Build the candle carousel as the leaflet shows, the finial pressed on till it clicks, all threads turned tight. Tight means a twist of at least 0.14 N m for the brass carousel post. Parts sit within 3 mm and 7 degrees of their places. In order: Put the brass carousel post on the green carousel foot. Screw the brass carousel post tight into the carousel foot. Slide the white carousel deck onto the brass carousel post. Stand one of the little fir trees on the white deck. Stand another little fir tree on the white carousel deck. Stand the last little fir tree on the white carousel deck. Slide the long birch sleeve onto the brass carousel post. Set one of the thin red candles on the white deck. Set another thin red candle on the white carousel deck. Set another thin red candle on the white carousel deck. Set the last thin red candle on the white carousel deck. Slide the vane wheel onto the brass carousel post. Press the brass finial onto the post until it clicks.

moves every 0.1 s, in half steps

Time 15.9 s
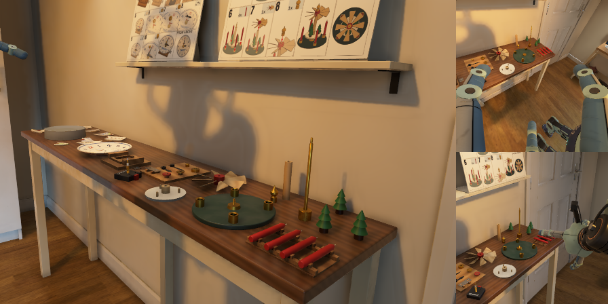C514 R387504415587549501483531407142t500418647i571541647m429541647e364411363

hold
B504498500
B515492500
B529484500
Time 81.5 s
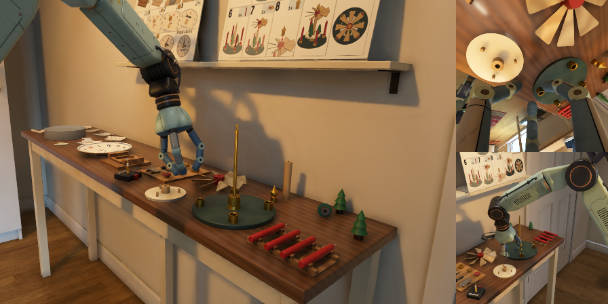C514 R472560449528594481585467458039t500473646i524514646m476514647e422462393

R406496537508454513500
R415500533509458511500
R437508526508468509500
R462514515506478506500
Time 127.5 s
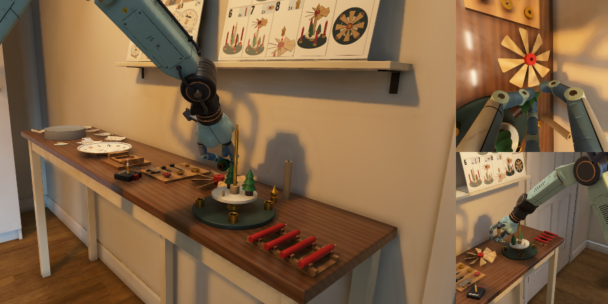C514 R495559461521580557592465517018t500497643i520511647m480514651e430459381

R403544487498494508500
R402540491497492510500
R400536497497490510500
R408534499496492507500
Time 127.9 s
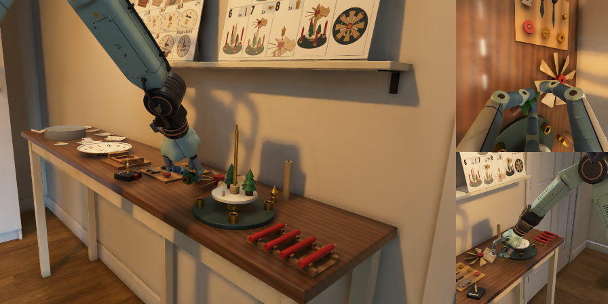C514 R473568460512582556593470523018t500497643i520511647m480514651e424456380

R420530499496492505500
R448528498
R475524498499498504500
R492518499
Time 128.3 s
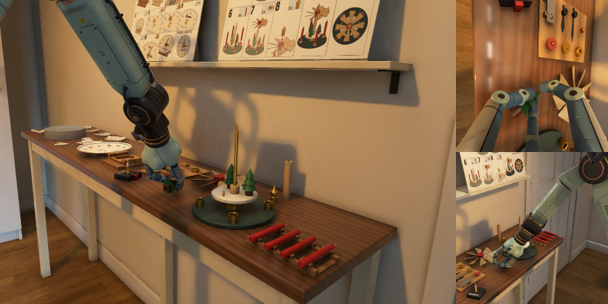C514 R463573460509583555593473526018t500497643i520511647m480514651e422456381

R498510499499498502500
hold
R500500500
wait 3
R500502500
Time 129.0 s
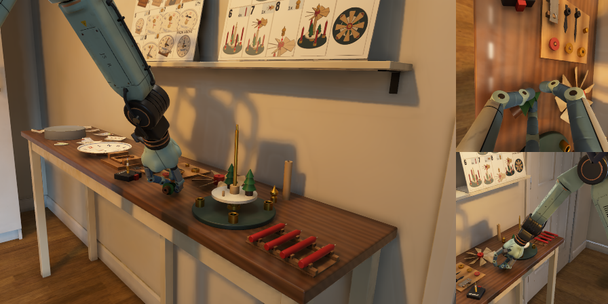C514 R463574460508583555593473527018t500497643i520511647m479513651e423456382

R500506500
R500508500
R500508500
R500500500t500495504
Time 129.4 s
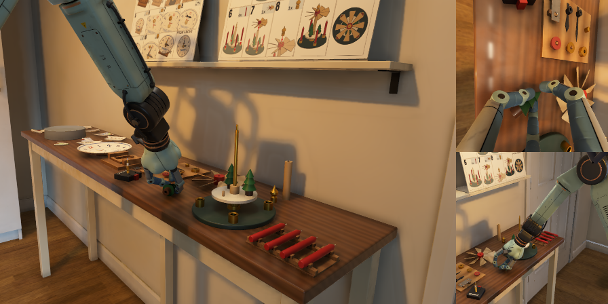C514 R463575459508583555593473526018t500497643i520511647m481514651e423457382

hold
Rt500495504
Rt500496503
Rt500498502
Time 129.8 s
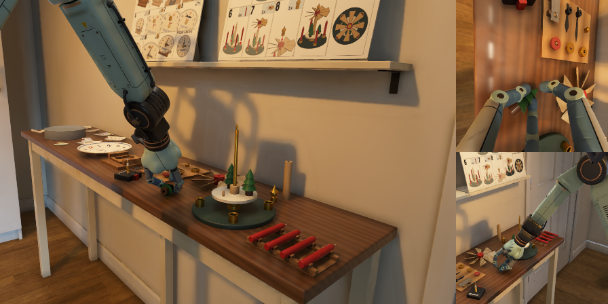C514 R463575460508583555593473526021t500488649i520511647m483511650e423457382

Rt500502500
Rm503498499
R500498500t500502499m500499500
Rt500499499i501501500m498501500
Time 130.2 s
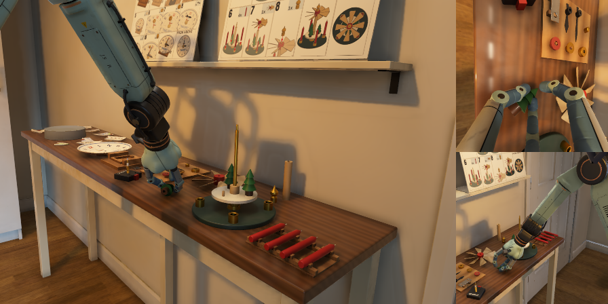C514 R463574460508583555593473526021t500488649i520511647m483512650e423456382

Rt500496500i504502500m496501500
Rt500491499i506504500m494502499
Rt500484498i509506500m492504498
Rt500489498i505503500m496502497
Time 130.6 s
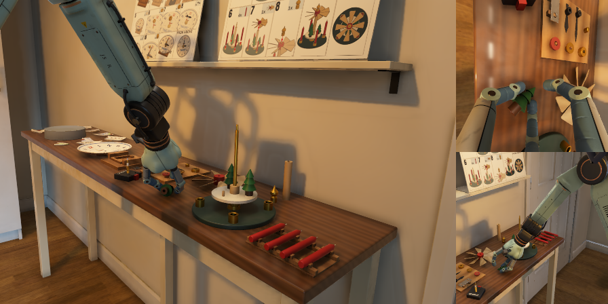C514 R463574460508583555593473526040t500475648i527516647m476514649e423456382

Rt500495499i499500500m499500498
Ri495497500m501499499
Ri495497500
hold
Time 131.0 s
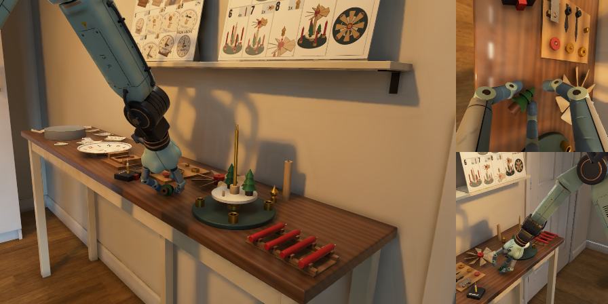C514 R463574460508583555593473526038t500473647i524514647m477514647e423456382

hold
R499498502496500501500
R499498504491502501500
R499498504487502502500
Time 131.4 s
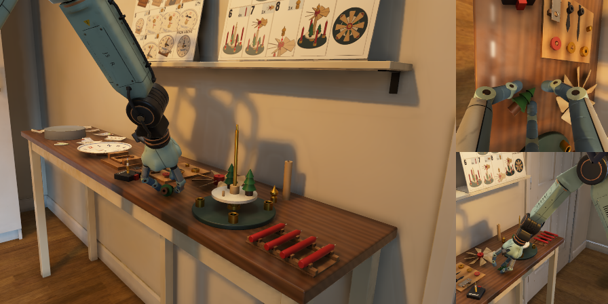C514 R463574460508586551593475527037t500473647i523513647m477514647e423456382

R501498504484500503500
R503498505480502504500
R503498505475502505500
R502500507468502507500
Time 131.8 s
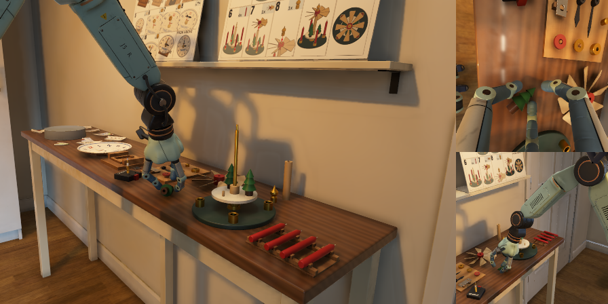C514 R463574460505593536594483530037t500473647i523513647m477514647e423458385

R502504507464504507500
R503508505463504505500
R503508505465504505500
R503508505468504507500
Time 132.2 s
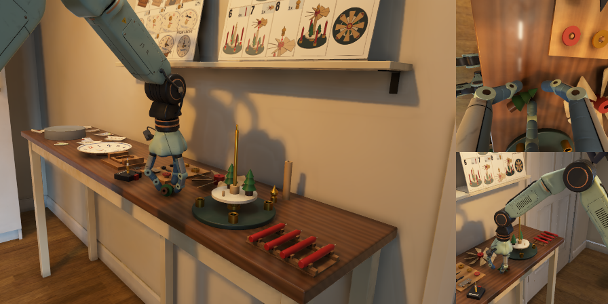C514 R464575461502600509595496530037t500473647i523513647m477514647e426463393

R503508505473502506500
R501508503480502502500
R499506502489500501500
hold
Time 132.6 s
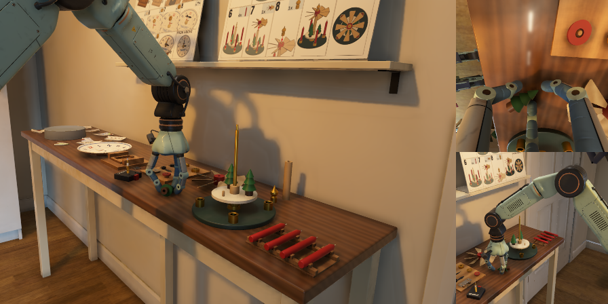C514 R464577461500600497596501529037t500473647i523513647m477514647e428468399

hold
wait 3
R503500499499502502500
R503498499
R503498499498502499500
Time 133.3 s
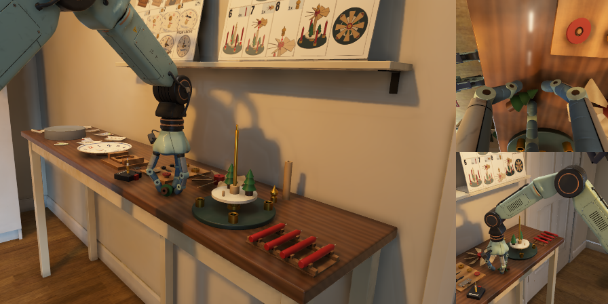C514 R465576461499600496596502528037t500473647i523513647m477514647e428469400

hold
hold
hold
R500502500
hold
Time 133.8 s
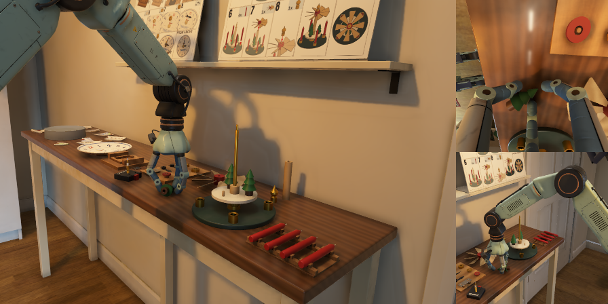C514 R465576461500600496596502528037t500473647i523513647m477514647e428469400

R500504500
R500504500
R500500500t500501499
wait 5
Rt500507500m505497500
Rt500505502m504497501
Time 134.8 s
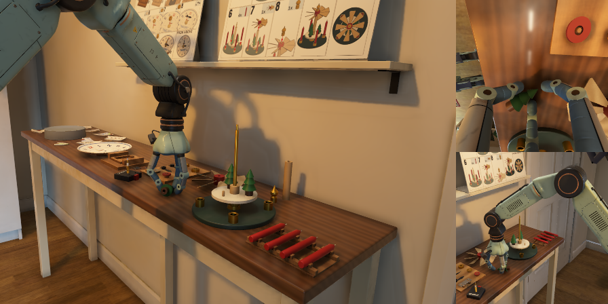C514 R465577461500600496596501528033t500478646i522513647m479512647e428469400

Rt500505502m504497501
Rt500505501m504498501
Rt500506501m504498501
Rt500507500m504498501
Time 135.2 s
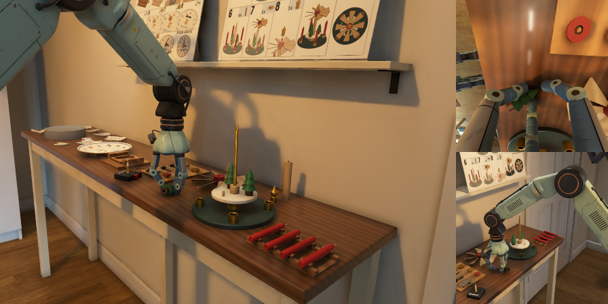C514 R465576461500600496596501528026t500484649i523513647m482510649e428469400

Rt500509499m504498501
Rt500510497
Rt500513495m505497500
Rt500515493m506496499
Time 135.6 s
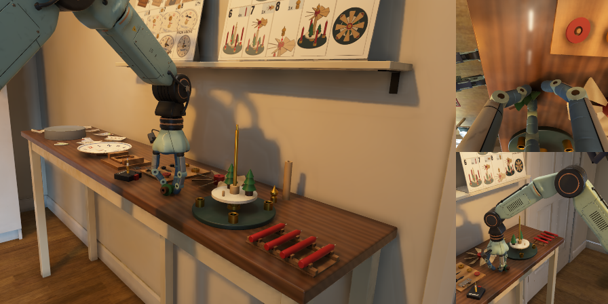C514 R465576461500600496596501528022t500491648i523513647m482511651e428469400

Rt500515492
Rt500513492m506495498
Rt500510493m505495498
R503506499t500505496
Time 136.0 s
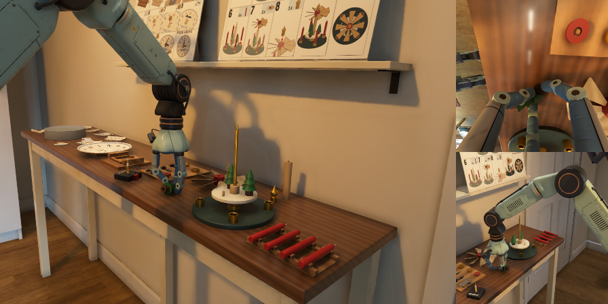C514 R465576461500600496596501528019t500498643i523513647m480514652e428469400

Rt500499499
Rt500493503
R500504500t500492504
R500504500
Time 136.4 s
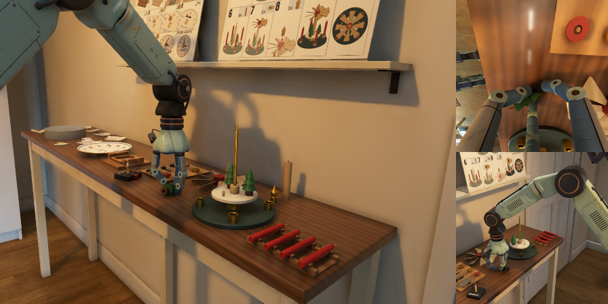C514 R465576461500600496596501528023t500489647i523513647m482512651e428469400

Rt500499502m505496499
Rt500503501
Rt500507499m504497499
Rt500510497
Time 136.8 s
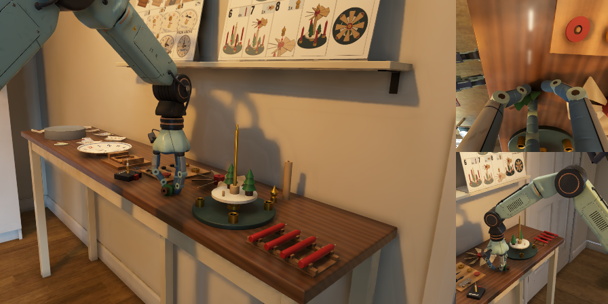C514 R465576461500600496596501528022t500490649i523513647m482512651e428469400

Rt500511494
Rt500510494
Rt500506495
Rt500503496
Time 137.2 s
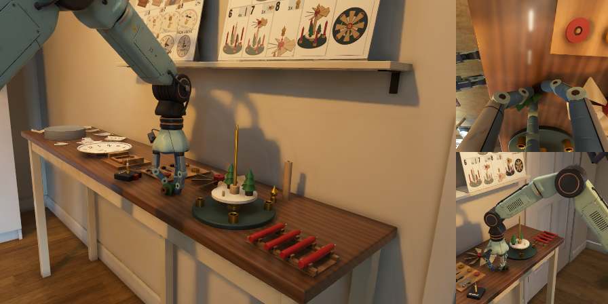C514 R465576461500600496596501528020t500494645i523513647m481513652e428469400

Rt500501497m506495498
Rt500499499
Rt500497502
Rt500500502m505496499
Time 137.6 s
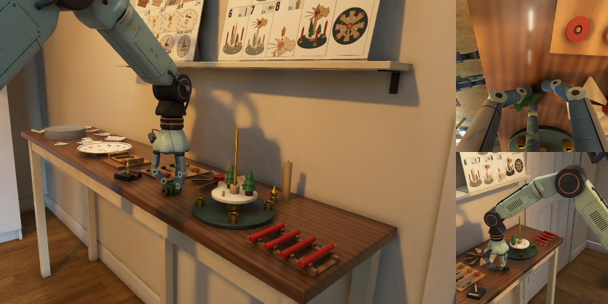C514 R465576461500600496596501528022t500490646i523513647m482512651e428469400

Rt500504501
Rt500506500
Rt500506499
Rt500506498
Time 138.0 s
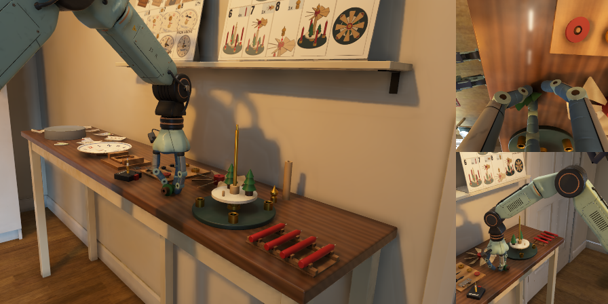C514 R465576461500600496596501528021t500492648i523513647m482513652e428469400

Rt500505497
Rt500502497
Rt500498498
R500502500t500497498
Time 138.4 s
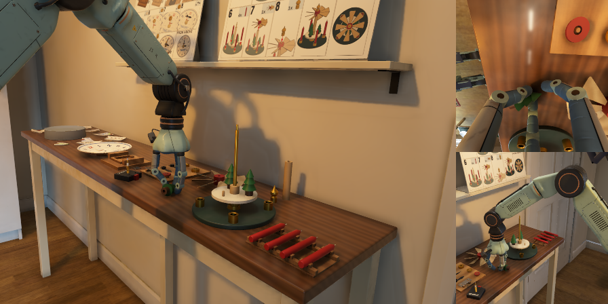C514 R465576461500600496596501528022t500491646i523513647m482512652e428469400

R500500500t500499498
Rt500501499
R500498500t500504500
Rt500507499m504497499
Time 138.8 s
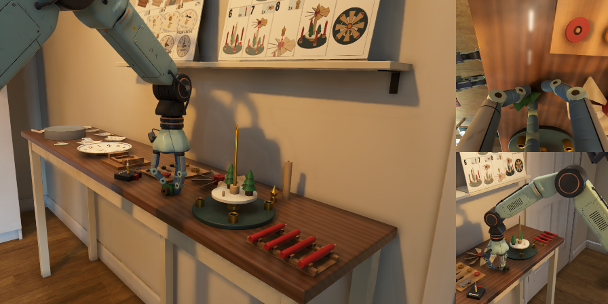C514 R465575461500600496596501528022t500490646i523513647m483512652e428469399

Rt500507499
Rt500507499
Rt500506499
R500492500t500505499
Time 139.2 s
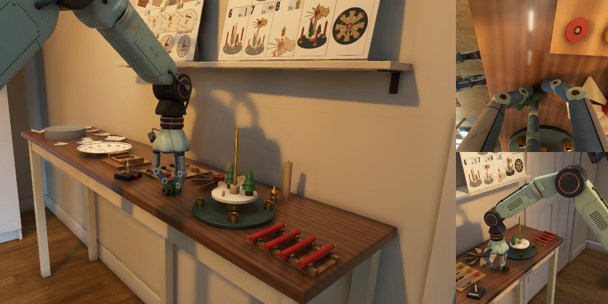C514 R465575461500600496596502528021t500494647i523513647m482514653e428468399

R500476500502500501500
R502468501506498502500
R503470499513494504500
R506478496523490507500
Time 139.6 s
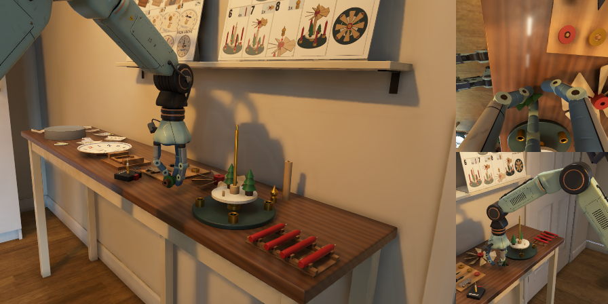C514 R465569461497600503595502531021t500494647i523513647m482514653e427465396

R511486491533486509500
R514490490542486507500
R514492490544486506500
R511494491543486504500
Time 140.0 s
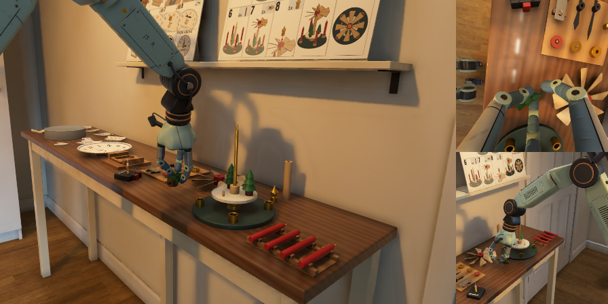C514 R467567460490594533591495541021t500494647i523513647m482514653e427460387

R511496493539488502500
R509496492537490502500
R507496492538490500500
R506496494537492497500
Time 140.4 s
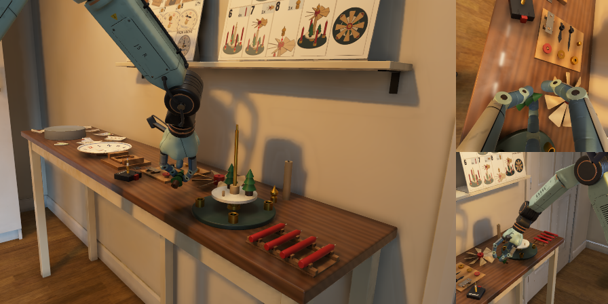C514 R469566459486581557588483545021t500494647i523513647m482514653e428458381

R504498493537492495500
R502500494540492494500
R502502494542494493500
R500504494545496490500
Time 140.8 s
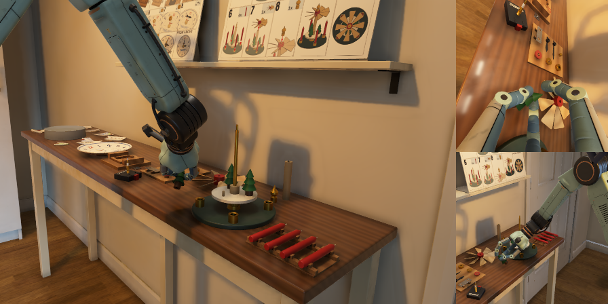C514 R469565458486561578585466541021t500494647i523513647m482514653e432459380

R496506492551498487500
R496506492549500484500
R496508494547502484500
R493508496540502488500
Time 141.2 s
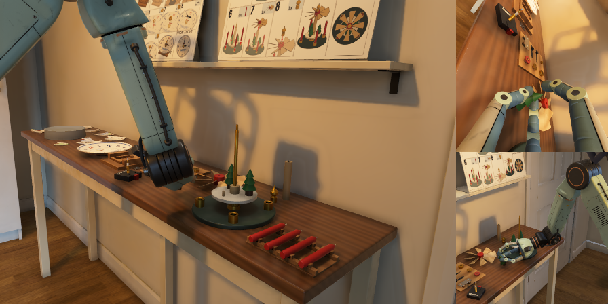C514 R468566457491531595580445525021t500494647i523513647m482514653e441466383

R495504496526502490500
R497502497515502494500
R498502499509502497500
hold
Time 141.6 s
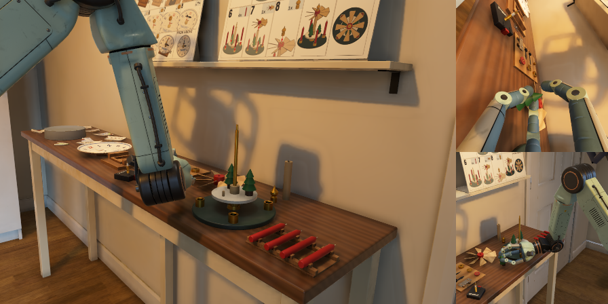C514 R468566457494520598578440517021t500494647i523513647m482514653e446471385

hold
hold
R498500499
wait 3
R500504500
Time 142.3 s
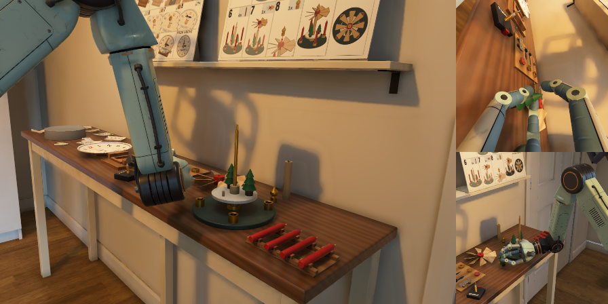C514 R468566457494520598578440517021t500494647i523513647m482514653e447471385

R500508500
R500508500
R500508500
R500510500
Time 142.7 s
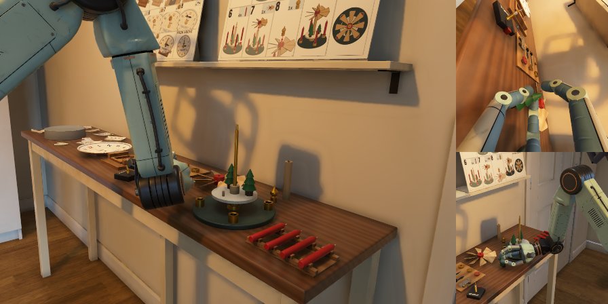C514 R468568457494520598578440517021t500494647i523513647m482514653e448472386

R500510500
R500510500
R500510500
R500498500
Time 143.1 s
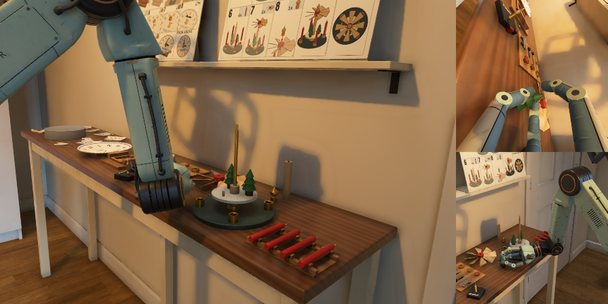C514 R467569457494520598578440517020t500496647i523513647m482516653e449474387

Rt500495500
Rt500496499m505494498
Rt500496499m505496498
Rt500497499
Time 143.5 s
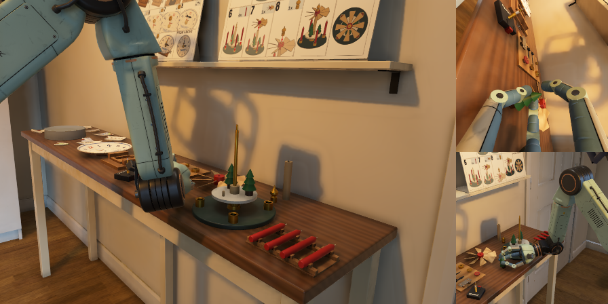C514 R467569457494520598578440517022t500490646i523513647m484513652e448473387

Rm504497499
Rt500501500m504497499
R501502498
R499504496
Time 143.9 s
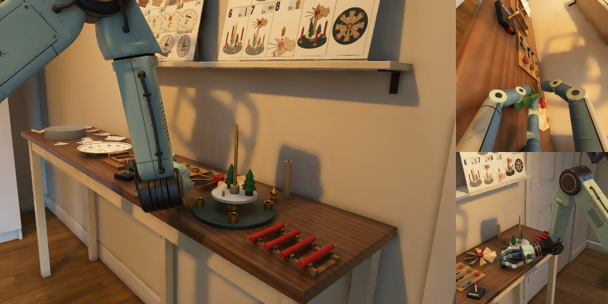C514 R467569456494520598578440517022t500490646i523513647m485513652e448473386

R499502496498498499500
R499502496
R500502494500500500500
R500502494
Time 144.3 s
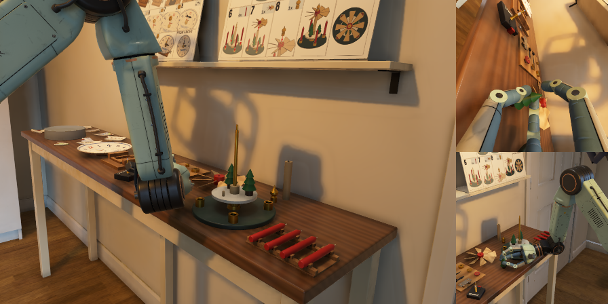C514 R467569455494521598578440518021t500490646i523513647m485514652e449473386

R499502496
R499502496
R499502496
hold
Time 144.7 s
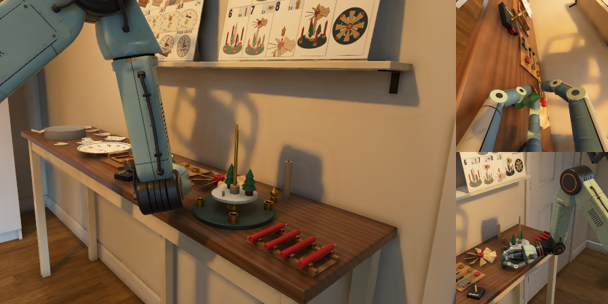C514 R467569454494521598578440518021t500490646i523513647m486514652e449473386

hold
Rt500502500
Rt500501500m501498500
Rt500499500m499500500
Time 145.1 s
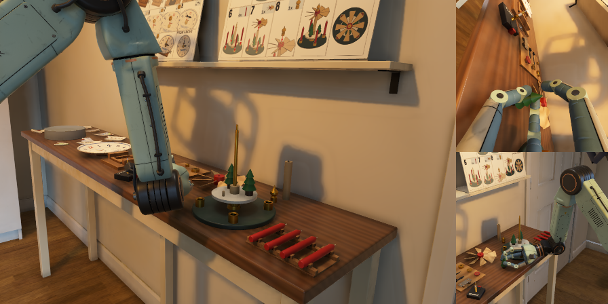C514 R467569454494521598578440518021t500491647i523513647m486515652e449473386

R500500500t500497500i502501500m498501500
Rt500495500i504503500m496501499
Rt500484500i510506500m486505496
Rt500476500i519511500m476508493
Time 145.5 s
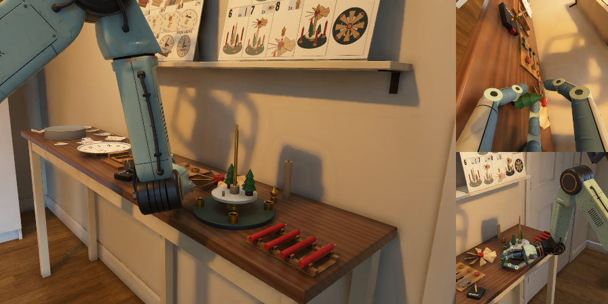C514 R467569454494521598578440518039t500479647i529517647m478518650e449473386

Rt500479500i513507500m483504496
Ri505503500m493501499
Rt500496500i497498500m500498500
Ri494496500m502498500
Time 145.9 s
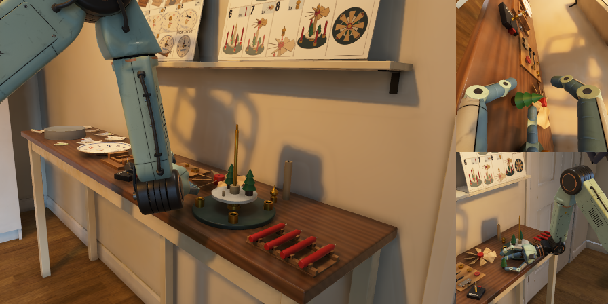C514 R467569454494521598578440518063t500463647i537521647m466520647e449473386

Ri494497500
hold
Rm501499500
hold
hold
